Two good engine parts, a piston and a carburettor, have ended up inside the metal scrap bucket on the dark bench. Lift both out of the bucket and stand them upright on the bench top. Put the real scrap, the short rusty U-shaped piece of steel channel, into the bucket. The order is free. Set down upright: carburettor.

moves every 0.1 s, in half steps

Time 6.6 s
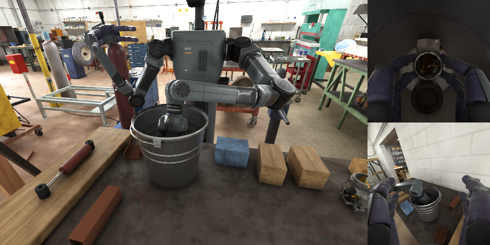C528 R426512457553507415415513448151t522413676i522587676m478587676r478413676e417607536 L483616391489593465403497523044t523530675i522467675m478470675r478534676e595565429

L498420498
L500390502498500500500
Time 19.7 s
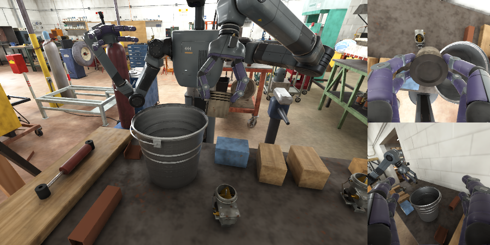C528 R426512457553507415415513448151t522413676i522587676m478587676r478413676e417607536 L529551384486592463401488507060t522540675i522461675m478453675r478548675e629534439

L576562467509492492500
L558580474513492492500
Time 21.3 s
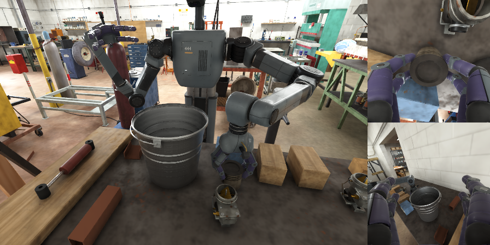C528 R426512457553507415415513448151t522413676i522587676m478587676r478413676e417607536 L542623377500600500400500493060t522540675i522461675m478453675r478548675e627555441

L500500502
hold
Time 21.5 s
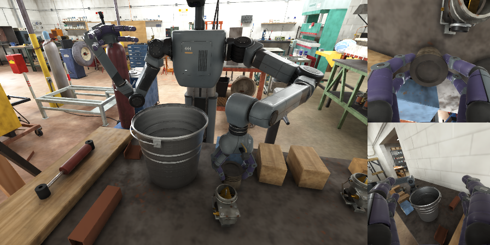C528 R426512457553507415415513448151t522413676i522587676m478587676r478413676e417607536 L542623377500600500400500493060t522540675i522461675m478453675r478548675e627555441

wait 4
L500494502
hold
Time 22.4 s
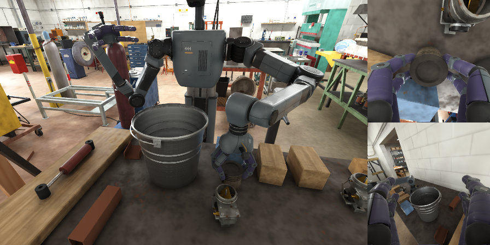C528 R426512457553507415415513448151t522413676i522587676m478587676r478413676e417607536 L542623377500600500400500493060t522540675i522461675m478453675r478548675e627555441

L500502500t500499500i500501500m500501500r500499500
L500500502t500501500i500499500m500499500r500501500
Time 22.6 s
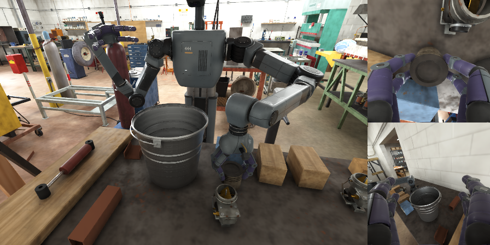C528 R426512457553507415415513448151t522413676i522587676m478587676r478413676e417607536 L542623377500600500400500493062t523541675i522460675m478453676r478549675e627555441

Lt500502500i500498500m500498500r500502500
Lt500503500i500497500m500497500r500503500
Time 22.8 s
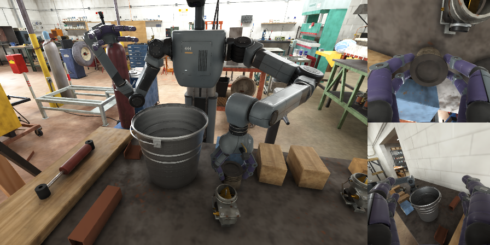C528 R426512457553507415415513448151t522413676i522587676m478587676r478413676e417607536 L542623377500600500400500493066t523543675i522458675m478450676r478551676e627555441

Lt500509500i500489500m500493500r500507500
Lt499517500i500482500m500488500r500512500
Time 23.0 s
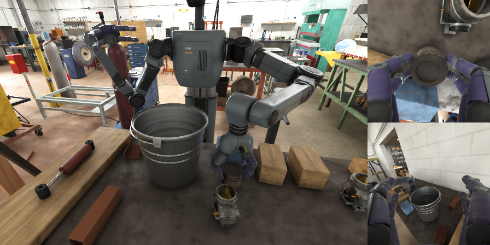C528 R426512457553507415415513448151t522413676i522587676m478587676r478413676e417607536 L542623378500600500400500493078t523548675i522452676m478446676r478555676e627555441

Lt499512500i500487500m500492500r500508500
Li500494500m500498500r500501500
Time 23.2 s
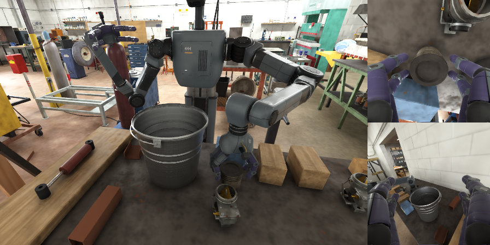C528 R426512457553507415415513448151t522413676i522587676m478587676r478413676e417607536 L542623378500600500400500493096t522558675i522442676m478441676r478559676e627555441

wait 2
L500502500
hold
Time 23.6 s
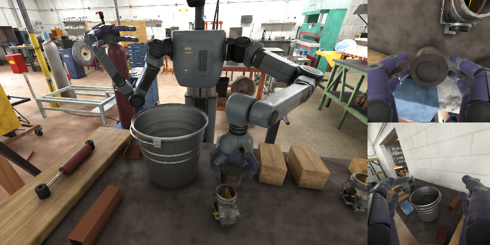C528 R426512457553507415415513448151t522413676i522587676m478587676r478413676e417607536 L542623378500600500400500493096t522558675i522442676m478442676r478558676e627555441

L500500500
hold
hold
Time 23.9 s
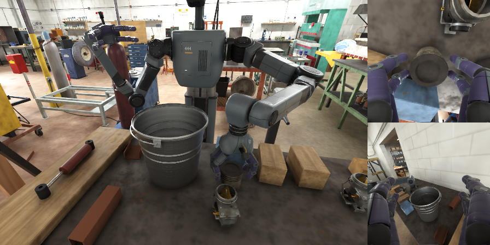C528 R426512457553507415415513448151t522413676i522587676m478587676r478413676e417607536 L542623378500600500400500493096t522558675i522442676m478442676r478558676e627555441

R493510493505504503500t500508500i500492500m500492500r500508500 L500476500
R485524482511506506500t500512500i500488500m500488500r500512500 L500450500
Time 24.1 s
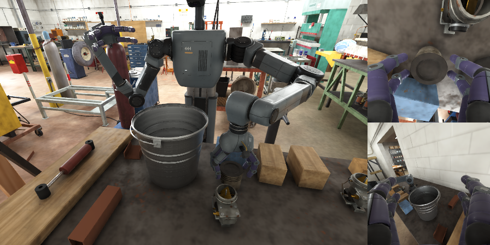C528 R425513456551510415414513450145t522418676i522582676m478582676r478418676e416607536 L542620377500600500400500493096t522558675i522442676m478442676r478558676e627554441

R475538474520510509500t500511500i500489500m500489500r500511500 L502424502t500500501
R468548465524514512500t500508499i500490499m500490499r500510499 L509408507498500498500e514462500
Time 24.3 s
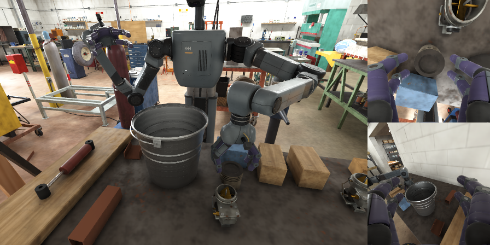C528 R422518453547519414412514455130t522425676i522575676m478575676r478425676e414606539 L543611378500600499400500493097t522558676i522442676m478442676r478558676e628552441

R463554460527516514500t500505500i500489500m500489500r500511500 L525404518490500500500e533458517
R463556460529516515500t500505500i500489500m500489500r500511500 L541410530484500501500
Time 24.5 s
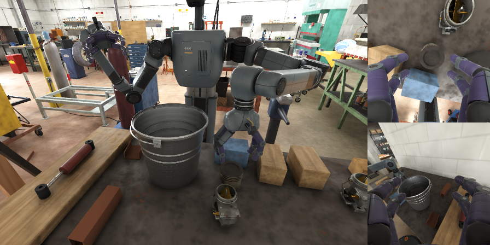C528 R417525448541530414409514461120t522429676i522568676m478568676r478432676e411603542 L546601380500600494400500493097t522558676i522442676m478442676r478558676e632547443

R467556461529518515500t500506500i500488500m500488500r500512500 L555416537482500499500
R469558461529518515500t500508500i500489500m500489500r500511500 L562418540480500499500
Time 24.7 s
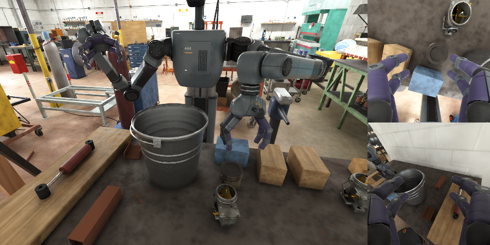C528 R413532443534541415406512469108t522433676i522560676m478560676r478440676e407599545 L553592384500599486400499493097t522558676i522442676m478442676r478558676e638543448

R469560461529518515500t500508500i500496500m500496500r500505500 L562422542478500500500
R473564462531518515500t500508500i500496500m500496500r500504500 L560422543478500500500
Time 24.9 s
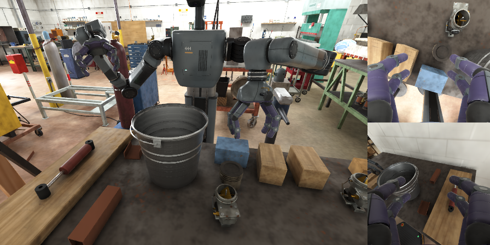C528 R410539439526552419403510476100t522438676i522557676m478557676r478443676e402595548 L559583388500597477400498493097t522558676i522442676m478442676r478558676e646539457

R480568463529518515500t500508500 L560424541480500499500
R486572466529516515500t500505500i500486499m500486499r500514499 L558426541480500499500
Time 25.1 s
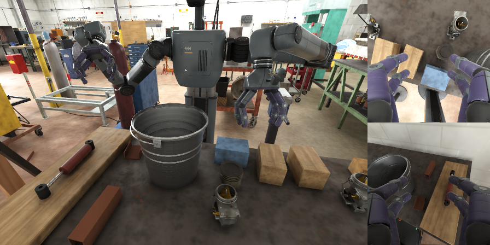C528 R407547435518562424402507483092t522443676i522555676m478555676r478445676e398591550 L566575392500595469400498494097t522558676i522442676m478442676r478558676e652534466

R497574468529516515500t500501500i500499500m500499500r500501500 L553436536482500499500
R506580473529518515500t500505500i500493500m500493500r500507500 L543446529486500498500
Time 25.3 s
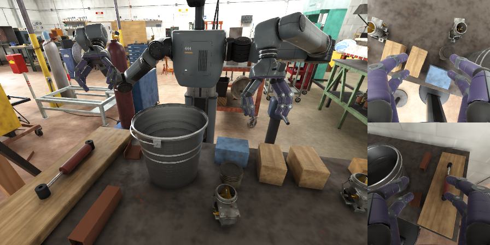C528 R407556432510571431401503489087t522444676i522550676m478550676r478450676e394586551 L571568396500593462400498494097t522558676i522442676m478442676r478558676e657530476

R518586477529518515500t500501500i500506500m500506500r500494500 L532460521490500500500
R532592483527516516500t500501500i500504500m500504500e469458497 L522472512494500499500
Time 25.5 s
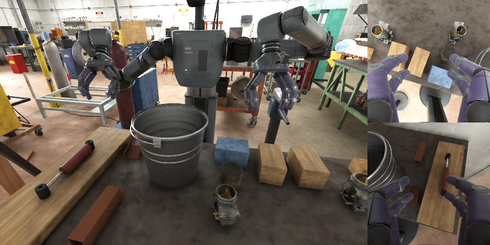C528 R409566430501579439400498496086t522446676i522551676m478551676r478449676e390581552 L574564398500591459400497494097t522558676i522442676m478442676r478558676e659528482

R545592490525514514500e472464492 L513486506
R554588497522512510500 L504496501500500500500
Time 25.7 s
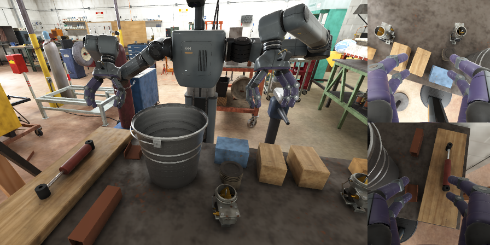C528 R414576430494584446400493501089t522446676i522554676m478554676r478446676e387577551 L575562398500591458400498494097t522558676i522442676m478442676r478558676e660527485

R562582506518510509500
R567578511515508508500
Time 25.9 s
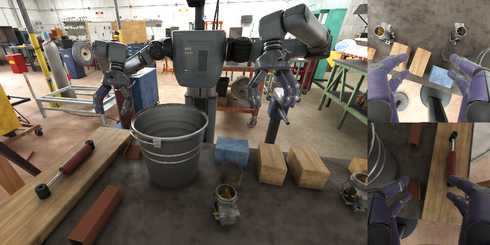C528 R421586431489587452401489504089t522446676i522554676m478554676r478446676e384572549 L575563398500591458400498494097t522558676i522442676m478442676r478558676e660527485

R571574514513506506500e486484468
R574572518511504504500e498504464
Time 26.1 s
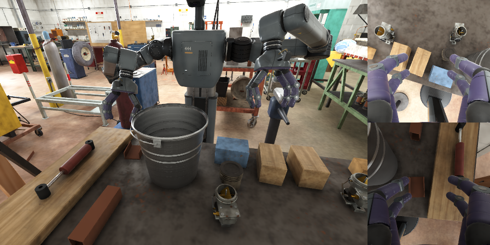C528 R428594432485589457401487506089t522446676i522554676m478554676r478446676e383569546 L575562398500591458400498494097t522558676i522442676m478442676r478558676e660527485

R572568516511504504500e507526458
R567562515509504505500
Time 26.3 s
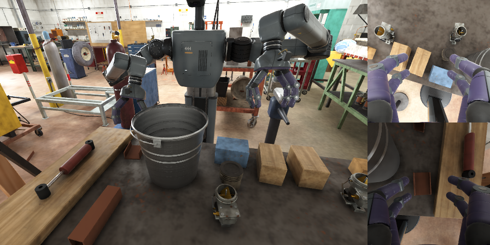C528 R436601434483590460402484507089t522446676i522554676m478554676r478446676e383572541 L575563398500591458400498494097t522558676i522442676m478442676r478558676e660527485

R555550511509504503500e511526460
R540536509506502501500e503508469
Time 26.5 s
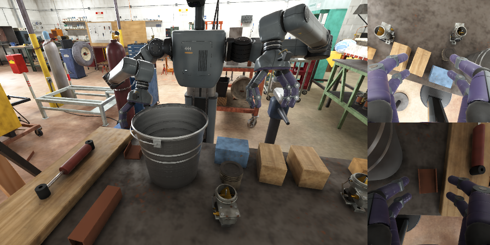C528 R441606435481591463402483508089t522446676i522554676m478554676r478446676e385575536 L575563398500591458400498494097t522558676i522442676m478442676r478558676e660527485

R519518505e499498484
R507506503
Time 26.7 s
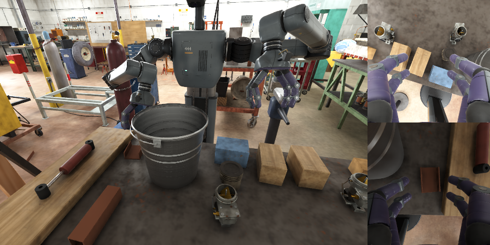C528 R443608436481591464402482508089t522446676i522554676m478554676r478446676e385575534 L575563398500591458400498494097t522558676i522442676m478442676r478558676e660527485

hold
hold
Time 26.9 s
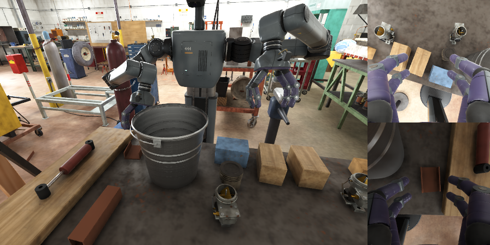C528 R443608436481591464402483508089t522446676i522554676m478554676r478446676e385575534 L575563398500591458400498494097t522558676i522442676m478442676r478558676e660527485

R497510492508500497500
R491522481515502495500e504506473
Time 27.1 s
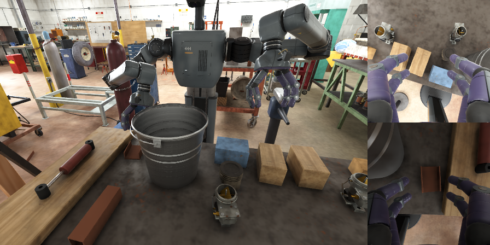C528 R442609435482593467402484508089t522446676i522554676m478554676r478446676e385576534 L575562399500591458400498494097t522558676i522442676m478442676r478558676e660527485

R485534470521502494500e505504457
R482542466527500493500e514516453
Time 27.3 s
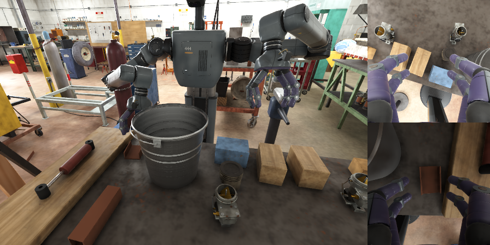C528 R441614432484596476401485507089t522446676i522554676m478554676r478446676e385576529 L575563398500591458400498494097t522558676i522442676m478442676r478558676e660527485

R484554466527500491500
R485562470523500492500
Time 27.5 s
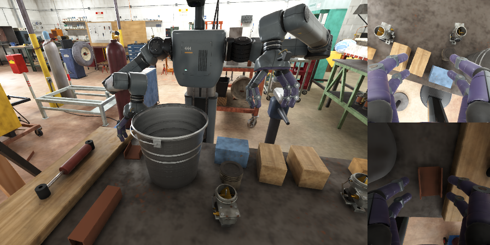C528 R439620429487598486401488506089t522446676i522554676m478554676r478446676e388579524 L575563398500591458400498494097t522558676i522442676m478442676r478558676e660527485

R489562482513500496500
R493556493
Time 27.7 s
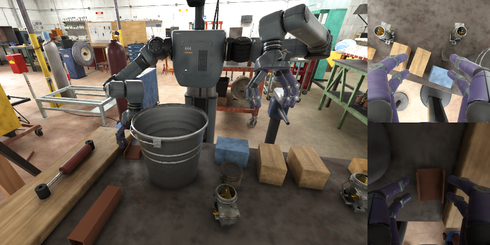C528 R438625427489599490401489505089t522446676i522554676m478554676r478446676e390581522 L575563398500591458400498494097t522558676i522442676m478442676r478558676e660527485

R498544498
R498530500
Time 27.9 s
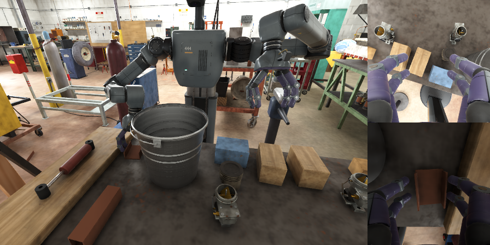C528 R438631427489599490401489505089t522446676i522554676m478554676r478446676e390582523 L575563398500591458400498494097t522558676i522442676m478442676r478558676e660527485

R500514500
hold
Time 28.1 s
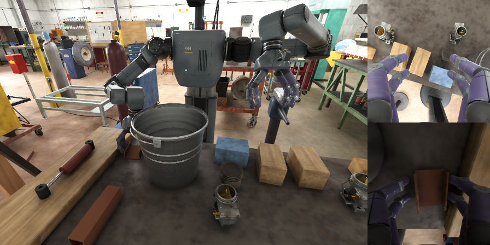C528 R438632427488599490401489505089t522446676i522554676m478554676r478446676e390582523 L575563398500591458400498494097t522558676i522442676m478442676r478558676e660527485

R500500500
hold
Rt500504500i500496500m500496500r500505500
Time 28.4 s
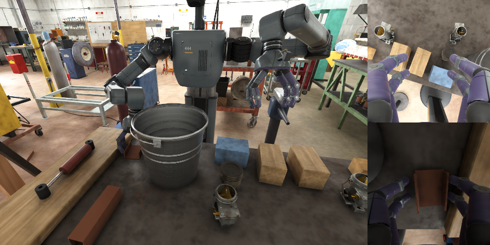C528 R438632427489599489401489505089t522446676i522554676m478554676r478446676e390582523 L575563398500591458400498494097t522558676i522442676m478442676r478558676e660527485

R494500499t500512500i500488500m500488500r500512500
R490500500t500512500i500488500m500488500r500512500
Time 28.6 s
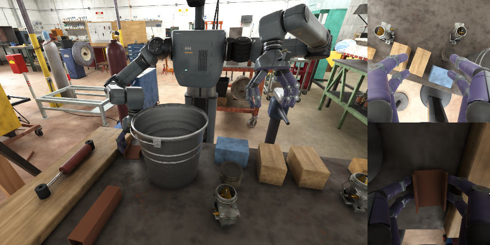C528 R437632427488599489401489505076t522454676i522549676m478548676r478453676e390582524 L575563398500591458400498494097t522558676i522442676m478442676r478558676e660527485

R494500499t500512500i500502500m500502500r500512500
Rt500505499i500492499m500492499r500508499
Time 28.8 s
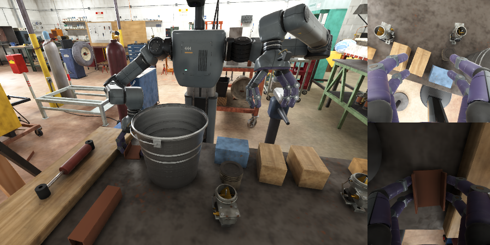C528 R436632427489599489401489505074t522457676i522550676m478549676r478456676e390582524 L575563398500591458400498494097t522558676i522442676m478442676r478558676e660527485

Rt500518496i500471494m500471494r500526494
Rt500528491i500450485m500450485r500541487
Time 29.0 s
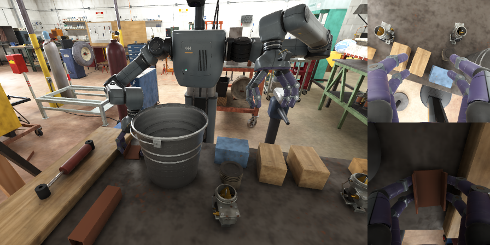C528 R436633427489599489401489505070t522457676i522547676m478547676r478457675e390582524 L575563398500591458400498494097t522558676i522442676m478442676r478558676e660527485

Rt500532490i500448483m500448483r500546484
Ri500450483m500450483
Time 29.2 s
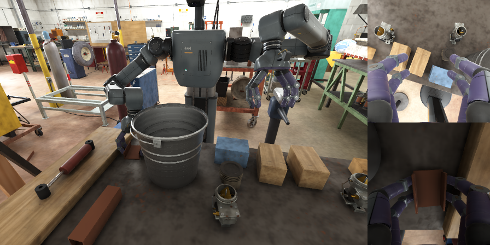C528 R436633427489599489401489505069t522458676i522546676m478546676r478457675e390581524 L575563398500591458400498494097t522558676i522442676m478442676r478558676e660527485

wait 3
R502496502
hold
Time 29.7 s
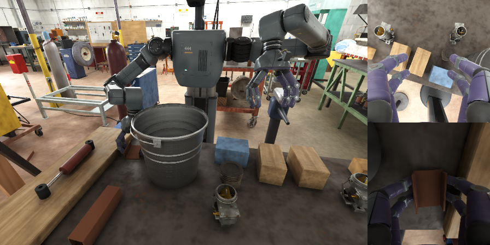C528 R436633427489599490401489505069t522458676i522546676m478546676r478457675e390582524 L575563398500591458400498494097t522558676i522442676m478442676r478558676e660527485

hold
hold
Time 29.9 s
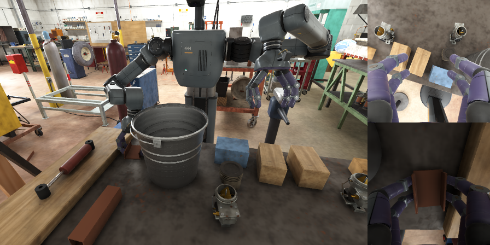C528 R436633427489599490401489505069t522458676i522546676m478546676r478457675e390582524 L575563398500591458400498494097t522558676i522442676m478442676r478558676e660527485

R496478503e502502498
R492456503
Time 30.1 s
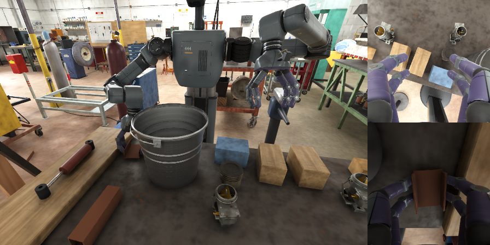C528 R436630427489599489401489505069t522458676i522546676m478546676r478457675e390582524 L575563398500591458400498494097t522558676i522442676m478442676r478558676e660527485

R489428506
R486404511498500500500e476458490
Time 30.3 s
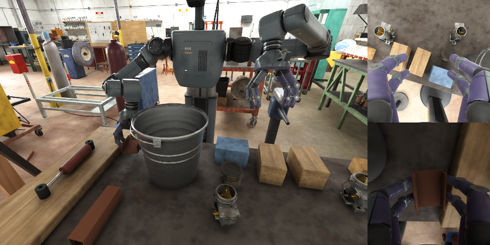C528 R435622428489599489401489505069t522458676i522546676m478546676r478457675e388580524 L575563398500591458400498494097t522558676i522442676m478442676r478558676e660527485

R484394513496500501500e464440494
R484392511492500501500e459426499
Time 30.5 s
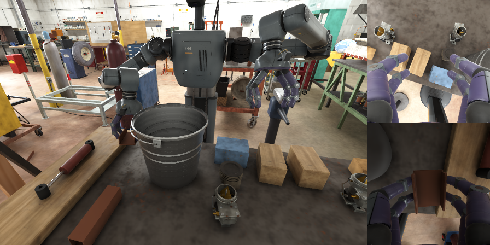C528 R433610429488598487401489505069t522458676i522546676m478546676r478457675e384574523 L575563398500591458400498494097t522558676i522442676m478442676r478558676e660527485

R484390511492500501500e465428500
R484390511492500501500e468426505
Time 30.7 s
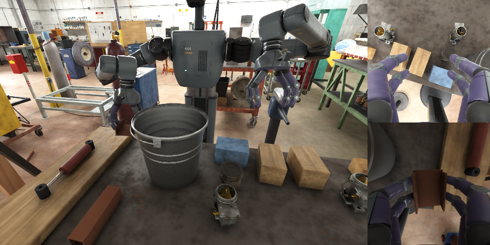C528 R431599430488598483401489506069t522457676i522546676m478546676r478457675e380566524 L575563398500591458400498494097t522558676i522442676m478442676r478558676e660527485

R484390513490500502500
R482390513490500502500e480440512
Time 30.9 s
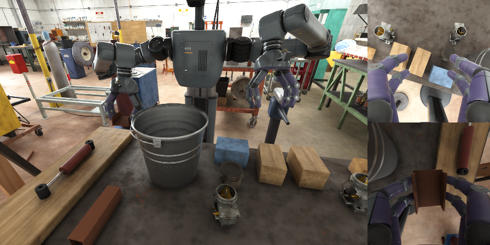C528 R429587431487597479401488506069t522457676i522546676m478546676r478457675e378558525 L575563398500591458400498494097t522558676i522442676m478442676r478558676e660527485

R484390513490500502500e483440507
R486392511490500502500e485444507
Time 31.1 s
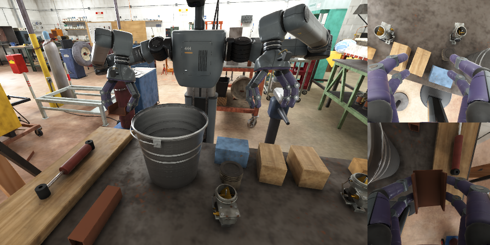C528 R427575432486596475401488507069t522457676i522546676m478546676r478457675e376551526 L575563398500591458400498494097t522558676i522442676m478442676r478558676e660527485

R491394506492498499500e491458495
R498396500492498499500e500478474
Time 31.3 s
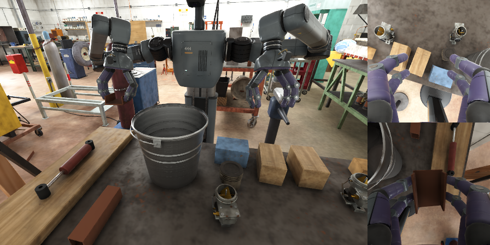C528 R426564433487595472401488506069t522458676i522546676m478546676r478457675e374546526 L575563398500591458400498494097t522558676i522442676m478442676r478558676e660527485

R513408494494500499500e507500446
R528420487496500499500e514506425
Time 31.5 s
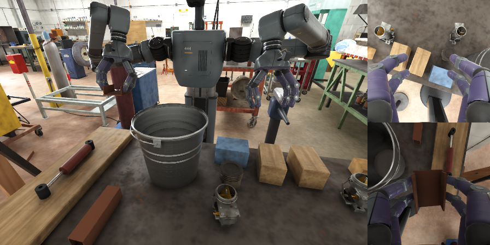C528 R428555432488594469401489506069t522457676i522546676m478546676r478457675e375546521 L575562398500591458400498494097t522558676i522442676m478442676r478558676e660527485

R541434479498500498500e515488420
R556454470499500496500e517472422
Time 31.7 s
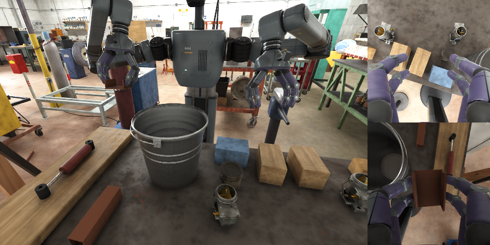C528 R433548429488594469401490507069t522458676i522546676m478546676r478457675e377545513 L575563398500591458400498494097t522558676i522442676m478442676r478558676e660527485

R567470464503500495500e519466422
R577486461505498493500e526464423
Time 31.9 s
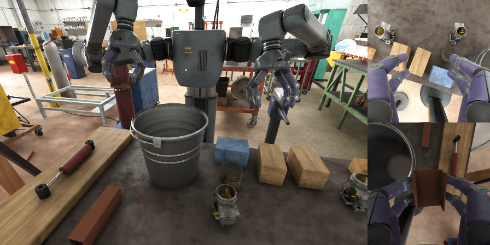C528 R441546425490595471401492506069t522458676i522546676m478546676r478457675e379541504 L575563398500591458400498494097t522558676i522442676m478442676r478558676e660527485

R585500453505498493500e525466429
R591514450507498493500e531458430
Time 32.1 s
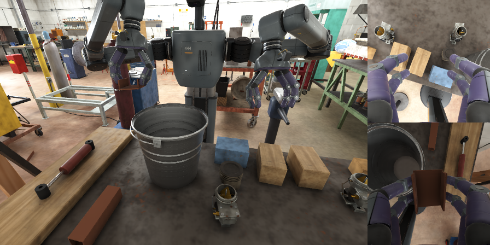C528 R448547421492596472400494506069t522457676i522546676m478546676r478457675e382538496 L575563398500591458400498494097t522558676i522442676m478442676r478558676e660527485

R593520450507500491500e534452435
R593520452507500491500e535452441 Le500498502
